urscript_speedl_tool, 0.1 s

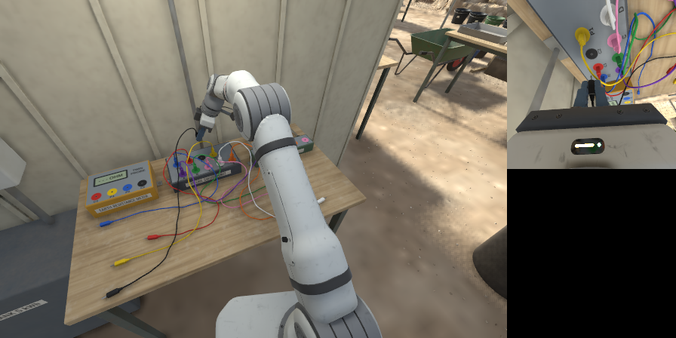R -212 557 711, -45 89 -2, 8 2 -100, 12. Base. Camera 732, 0 72 69, 100 0 0

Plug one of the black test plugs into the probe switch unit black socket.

speedl(in_tool([0.071, -0.003, 0.122, -0.01, -0.11, 0.01]), a=5)
rq_move(255)
set_base([0.000, 0.000, 0.00])
